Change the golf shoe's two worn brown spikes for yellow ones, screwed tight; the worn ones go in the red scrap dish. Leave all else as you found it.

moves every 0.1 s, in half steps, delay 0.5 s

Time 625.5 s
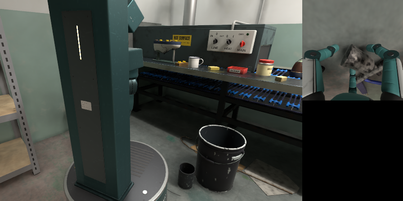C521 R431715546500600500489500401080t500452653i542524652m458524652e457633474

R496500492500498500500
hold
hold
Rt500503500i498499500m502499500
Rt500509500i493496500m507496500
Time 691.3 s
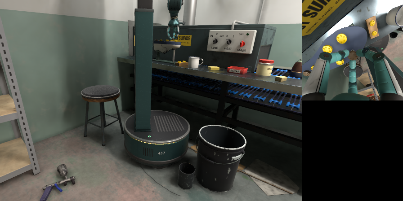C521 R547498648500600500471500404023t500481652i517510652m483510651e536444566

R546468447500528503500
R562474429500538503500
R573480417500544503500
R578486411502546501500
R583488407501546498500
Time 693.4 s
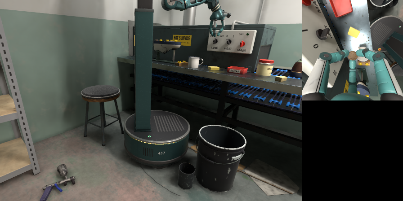C521 R616490576510599512400510503022t500481652i517510652m483510651e529444561

R556522484510512497500
R541518495507508498500
R523510499
hold
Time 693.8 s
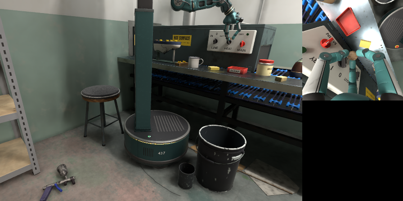C521 R636495561520596520406513530022t500481652i517510652m483510651e542444561

hold
hold
hold
hold
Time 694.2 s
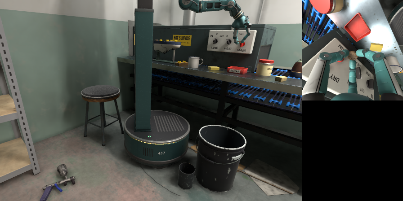C521 R649500556524594526409512540022t500481652i517510652m483510651e554443559

R500500503
hold
hold
hold
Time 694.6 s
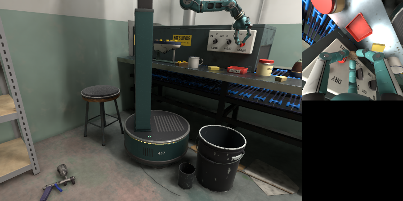C521 R650500556525593526410512541022t500481652i517510652m483510651e555442559

R500504500
R500514500e500514500
R500528500e500530500
R500542500e500540500
R500552500e503542500
R500552500e503542500
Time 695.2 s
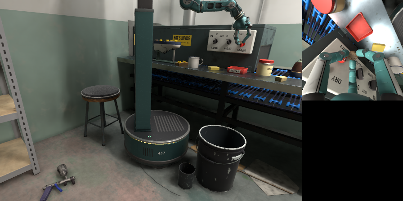C521 R650500557525593526410512541022t500481652i517510652m483510651e555442559

R500544500e500542500
R500538500e500542500
R500538500e500542500
R500542500e500542500
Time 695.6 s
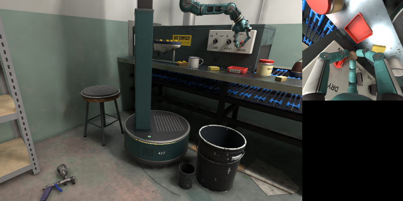C521 R650506557524593526410512541022t500481652i517510652m483510651e555448559

R500542500e500542500
R500540500e500542500
R500538500e500542500
R500534500e500542500
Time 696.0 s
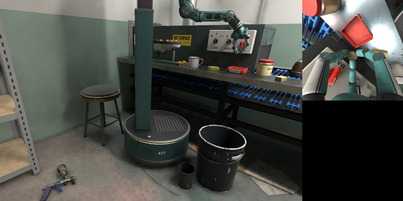C521 R650516557525593526410512541022t500481652i517510652m483510651e555457559

R500520500e500532500
hold
R500500500
hold
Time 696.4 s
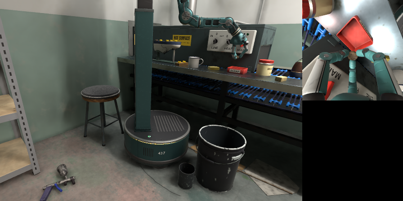C521 R650525557525593526410512541022t500481652i517510652m483510651e555466559

hold
hold
R514512498
R526524495
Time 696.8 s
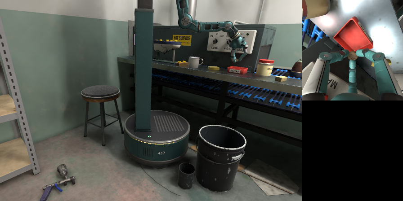C521 R650530557525593526410512541022t500481652i517510652m483510651e555472559

R535532493
R535538496
R526538502
R515534506500498500500
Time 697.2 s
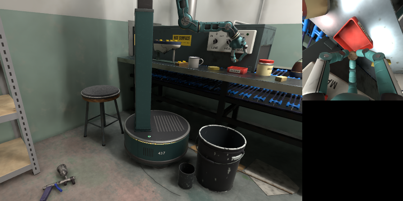C521 R650530557525593526410512541022t500481652i517510652m483510651e555472559

R507528508
R505520506500500500500t500505498i493496497m507497497
R502510504t500502499i498499499m502499499
Rt500499500i501500500m499500500
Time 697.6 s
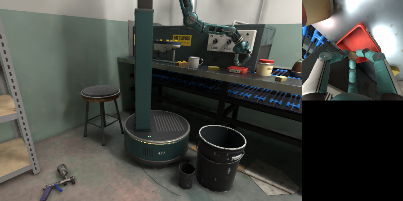C521 R656536556524593526410512541022t500481652i517510652m483510651e563470558

Rt500499500i501501500m499501500
Rt500498500i501501500m499501500
Rt500498500i502501500m498501500
Rt500496500i503502500m497502500
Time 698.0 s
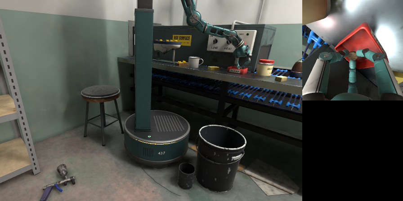C521 R659543557524593527409512540023t500481652i517510652m483510651e567468557

Rt500496500
Ri502501500m497501500
Rt500498500i502501500
hold
Rm499501501
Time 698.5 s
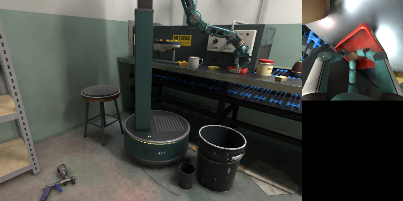C521 R658543557524593527409512540028t500478652i519511652m481511652e567468557

hold
hold
R495482494
R485464487501500498500
R465454479501502496500
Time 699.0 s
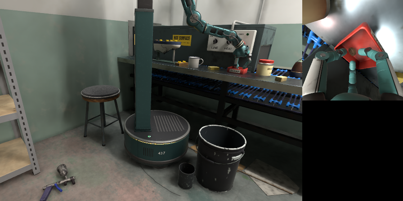C521 R658543557524593527409512540037t500474652i523513652m477513652e567468557

R447448481500502493500
R425442487499500492500
R410440498497496490500
R402440515496494492500
R401440529495492496500
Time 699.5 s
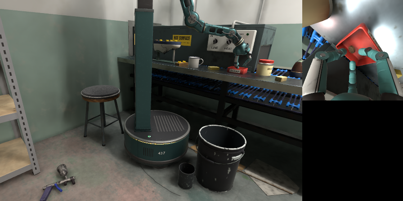C521 R656538555525593527409513540037t500473652i523513652m477513653e564469557

R406442547493486502500
R412444562494482508500
R419450577494480515500
R423456585489478522500
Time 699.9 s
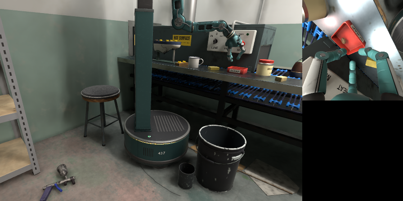C521 R640525553531592525410519540037t500473652i523513652m477513653e545473560

R428462591488480523500
R430464595488484523500
R429466597490486520500
R428466598492486514500
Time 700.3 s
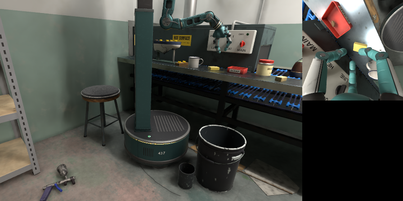C521 R620513564526593524406519530037t500473652i523513652m477513653e525473563

R428468598494486508500
R426472597496488505500
R423476597499488504500
R420478598502486504500
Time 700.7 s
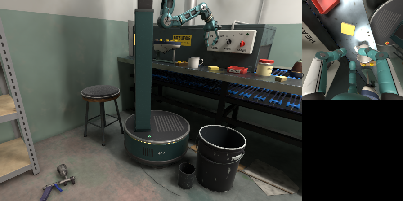C521 R606506581511598518402508517037t500473652i523513652m477513653e522473558

R420480598503486502500
R420482598502488501500
R420484598502490501500
R420484598502490501500
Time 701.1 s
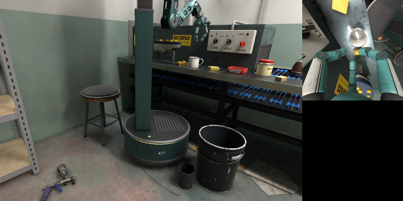C521 R588498603503599513400502507037t500473652i523513652m477513653e528473555

R419484597501492498500
R419484597501492496500
R419484597501492496500
R418486594501490496500
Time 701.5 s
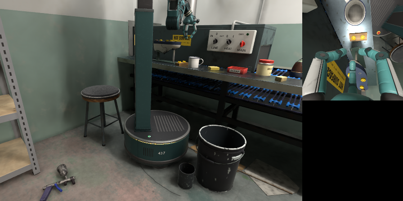C521 R571494623501599514400502497037t500473652i523513652m477513653e535474561

R421486593500490493500
R421488593500490490500
R420492595499492492500
R420496592498494496500
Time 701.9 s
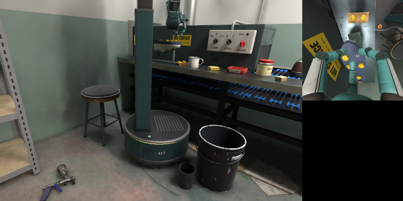C521 R557491641503599514400504492037t500473652i523513652m477513653e536473577

R421500586496500502500
R424506576492508507500
R432510562489518512500
R443514547488524513500
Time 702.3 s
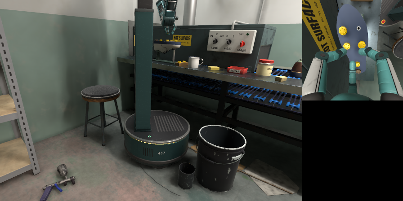C521 R537488664509599514402511485037t500473652i523513652m477513653e529467595

R460520528489522512500
R475522514490518510500
R489516504495512506500
hold
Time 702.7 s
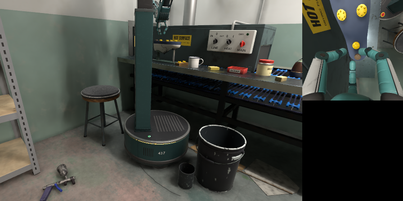C521 R523488680508599510402510485037t500473652i523513652m477513653e519455612

hold
hold
hold
hold
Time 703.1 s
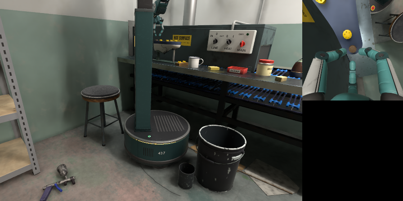C521 R512493687500600500400500502037t500473652i523513652m477513653e515443624

R501516498500514500500
R501532498500528500500
R503536500500536500500
R502530501500538500500
R501524498500528500500
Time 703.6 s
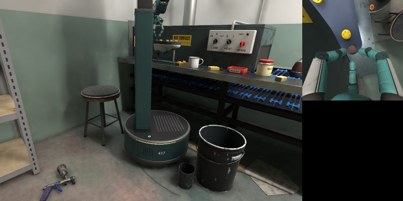C521 R512493687500600500400500503037t500473652i523513652m477513653e515442625

R500516500500516500500t500502501i499499501m503498500
R500508500t500504501i497498501m505497500
Rt500505500i496498500
Rt500506500i495497500m505497500
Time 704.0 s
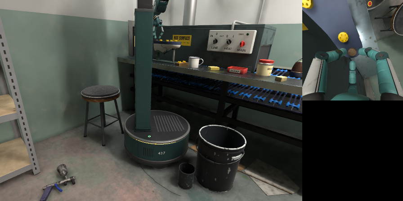C521 R513498687500600500402500519037t500473652i523513652m477513653e515440627

Rt500506500i495497500m505497500
Rt500505500i495497500m501500500
R500502497t500502499i499499499m502499499
Rt500507496i492495495m510494495
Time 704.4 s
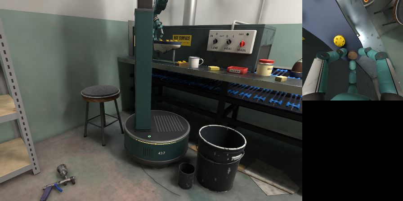C521 R513502687500600500406500534033t500475653i522513653m479512653e515436630

Rt500513493i484491491m518490490
Rt500517491i480488488m523487487
hold
Rm521488488
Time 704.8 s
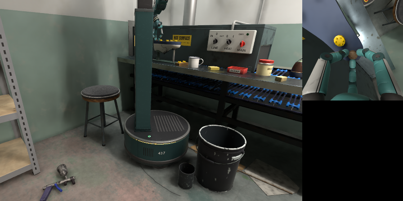C521 R513502687500600500406500533024t500480653i518510653m482510653e515436630

Rt500516493
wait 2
R498504499
R498506499500494500500
R498506499500466500500
R498506499500436500500
R498506499500422500500
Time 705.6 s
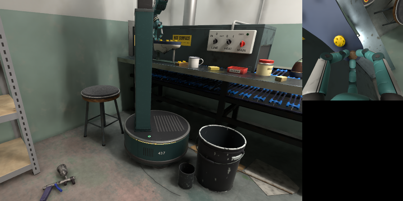C521 R513502687500600500406500533021t500482652i516509652m483510652e515436630

R498506499500416500500
R498506499500408500500
R498504499500404500500
R498504499500402500500
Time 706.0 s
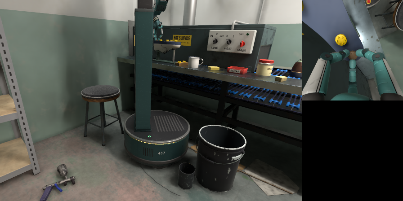C521 R513502687500600500402500518021t500482652i516509652m483510652e515438628

R498504499500400500500t500513494i485492492m516491491
R500502497500400500500t500504498i495497498m506497498
R500502497502408501500t500499500i501500500m499500500
R498502499502442501500t500499500m499501500
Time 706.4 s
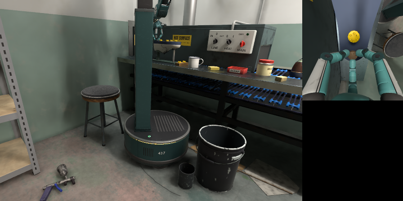C521 R513502687500600500410500457021t500482652i516509652m483510652e517450618

Rt500499500i501501500m498501500
R500500500500496500500t500499500i502501500m498501500
R500500500500498500500t500496500i504502500m496502500
Rt500495499i504502500
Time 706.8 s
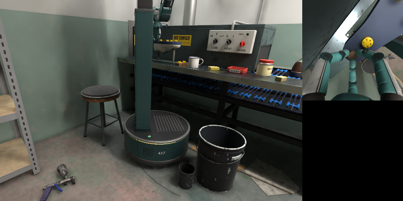C521 R513502687500600499460500408022t500481653i516509652m483510653e522458610

Rm498501500
R500500500500508500500t500498500
R500500500500546500500t500501500
R500498500500588500500
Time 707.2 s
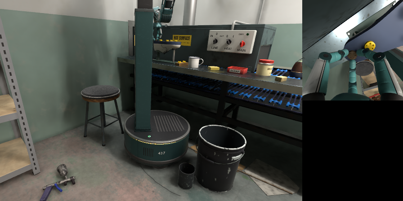C521 R513502687500600500476500403027t500478653i518511652m481511653e524460607

R499496502500610500500m501499500
R498496503500614500500t500503499i495497499m506497498
R499498502500614500500t500500501i500500501m499500500
R502500501500614500500t500501501i499500501m501499501
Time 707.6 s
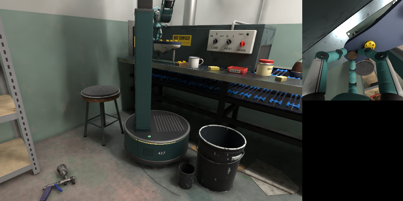C521 R513502686500600500471500404034t500474652i522513652m479512652e524460607

R500502503498614499500t500504501i497498501m502499501
R500502503498606499500t500503499i497498499m503498499
R502502501500566497500t500506497i492495496m508495496
R501502498500516500500t500509496i489493495m511494495
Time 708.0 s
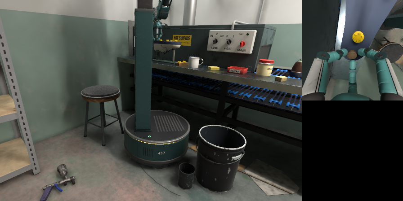C521 R513502687499600500411499454029t500476652i520511652m481511652e518453615

R500500497500458500500i489494495
R501500498500412500500
R501500498500390500500t500506498i491495496m508495496
R501502498500386500500t500507497i490494495m509495495
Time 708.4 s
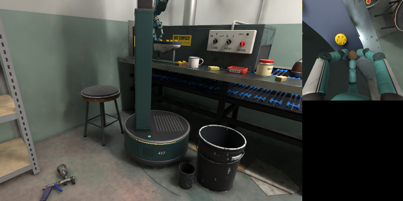C521 R513502687500600500404500530025t500479652i518510652m482510652e515438628

R501502498500384500500
R501502498502386501500t500505498i493496497m507496497
R501502498502386501500t500502499i497499499m502499499
R501500498502402501500t500499500i501500500m499500500
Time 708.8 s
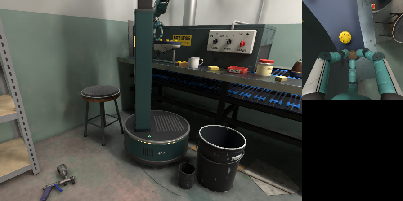C521 R513502687500600500400500492022t500480652i517510652m484509652e515443625

R500500500502478501500t500499500i501501500m499501500
R500500500502562501500t500498500i502501500m499501500
R499498502500604500500t500498500i502501500m499501500
R499498502500614500500i502501500
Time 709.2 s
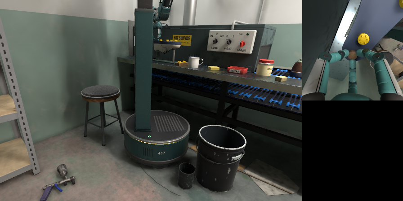C521 R513502687500600499440499420022t500480652i517510652m484509652e520456612

R499498502500614500500
R500500500500614500500t500502501i498499501m501499501
R500500500498614499500t500501500i498499500m502499500
R502502501498606499500t500505498i494496497m506496497
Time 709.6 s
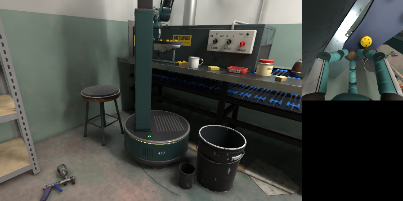C521 R513502687500600500438500421027t500478652i518511652m481511652e522458610

R502500501498566499500t500501500i499499500m501499500
R503500500500518500500t500503499i496498498m504498498
R500500500502458501500t500506498i492495497m508495497
R498502499502412501500m507496497
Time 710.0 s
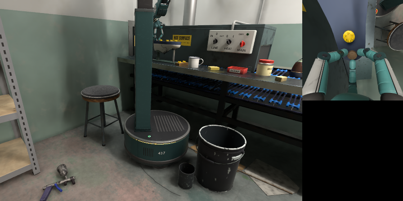C521 R513502687499600500400499494028t500478652i519511653m481511652e516447621

R500500497500390500500
R501502498500386500500t500506498i491495496m507496497
R500502500501384498500t500507497i490494495m509495496
R501502498501386498500t500505498i492496497m507496497
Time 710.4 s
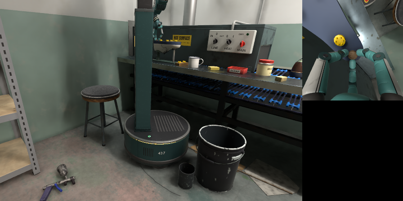C521 R513502687500600500405500532025t500479652i518510652m483510652e515436630

R501502498502386501500t500502499i497498499m502499499
R501502498502392501500t500499500i501500500m499500500
R500502500502432501500t500498500i501501500m499501500
R500502500502474501500t500498500i502501500m498501500
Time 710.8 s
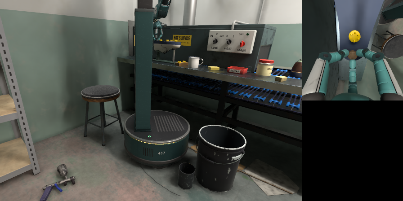C521 R513502687499600499412499452022t500480652i517510652m483510652e517450618

Rt500498500i502501500
Rt500499500
R500500500500508500500i502501500m498501500
R501498498499548502500
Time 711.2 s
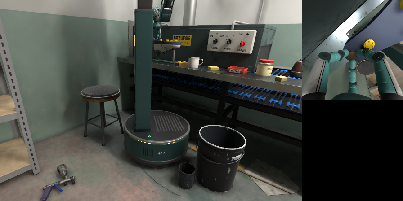C521 R513502687500600500472500404025t500479652i517510652m482510652e523459608

R500498500497590500500
R499496502498610499500
R499496502501612498500t500499500
R497498500501614498500
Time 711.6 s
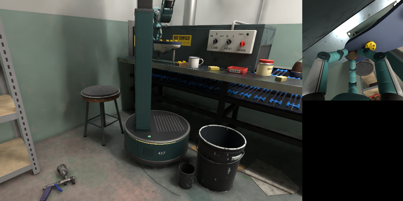C521 R513502687500600500476500403029t500477652i519511652m481511652e524460607

R499500502500614500500t500502500i498499500m502499500
R500500503500614500500t500504500i496498500m504498500
R502502501498606499500
R500502500498566499500i497498499m503498499
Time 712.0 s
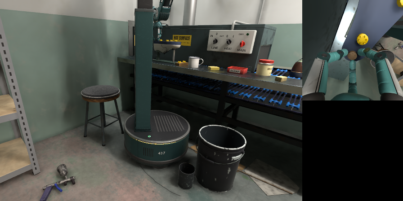C521 R513502687499600499423499437031t500477652i520512652m479512652e520455613

R501500498498516499500t500504498i494496497m506497497
R500502500500458500500t500505497i492495495m507496496
R498502499502412501500t500504498i494496497m505497497
R500500497502390501500
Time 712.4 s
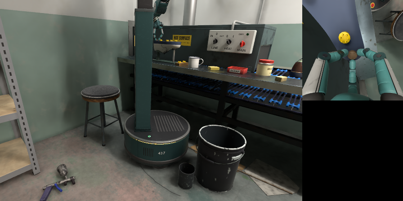C521 R513502687499600500400499505028t500478652i519511652m481511652e516443625

R501500498500384500500t500505498i493496497m506497498
R500500500500384500500t500506498m507496497
R500500500502384501500t500505498i494496497m506497497
R501500498502386501500t500501499i498499499m502499499
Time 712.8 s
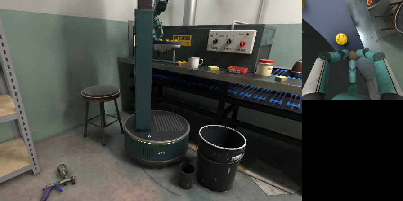C521 R513502687500600500401500512023t500480651i517510651m484510651e515438628

R501500498503402500500t500499500i501500500m499501500
R501500498503478500500t500498500i501501500m498501500
R500498500500562500500
R499498502500606500500
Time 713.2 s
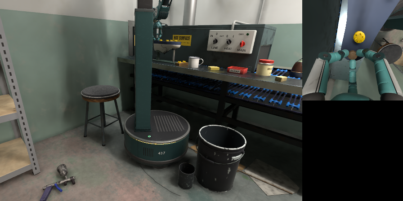C521 R513502687499600499424499434023t500480651i517510651m484510651e518453615

R499496502500614500500
R500498500498614499500i502501500m499501500
R502498501498614499500t500500501i499500501m500500501
R502500501500614497500t500502501i498499501m502499501
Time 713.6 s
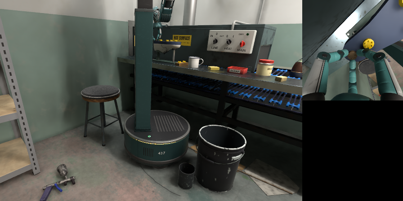C521 R513502687499600500455500411026t500478651i518510652m482511651e523459608

R502502501500606497500t500501501i500500501m500500501
R502502501500568500500t500503499i496498498m504498499
R500500500500516500500t500506497i492495496m508496496
R500500500500456500500t500506497i491495495m509495496
